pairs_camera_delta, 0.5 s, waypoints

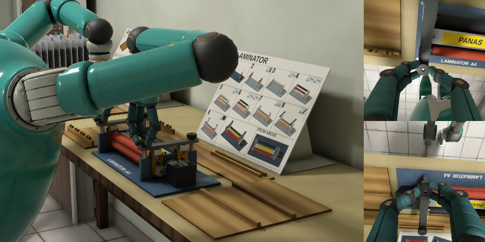R -89 45 1452, 1 97 25, -59 -19 79, 13, tips 0 -15 145, 12 15 146, -12 15 146. L -221 -12 1678, 0 97 24, 55 20 -81, 14, tips 0 15 145, 12 -16 146, -12 -14 146. Base. Camera 1308, 0 -97 -24

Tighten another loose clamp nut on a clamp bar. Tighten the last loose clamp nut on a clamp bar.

R: position x=-2 y=+0 z=-1 rotation rx=-0.1 ry=+58.0 rz=+14.8 grip=-13 thumb thumb_x=+0 thumb_y=+16 thumb_z=-7 index index_x=+0 index_y=-12 index_z=-5 middle middle_x=+0 middle_y=-10 middle_z=-4 | L: position x=-1 y=+0 z=+1 rotation rx=+0.1 ry=+57.8 rz=+14.7 grip=-14 thumb thumb_x=+0 thumb_y=-13 thumb_z=-6 index index_x=+0 index_y=+10 index_z=-3 middle middle_x=+0 middle_y=+10 middle_z=-4 | base forward=+0 left=+0 turn_left=+0.0
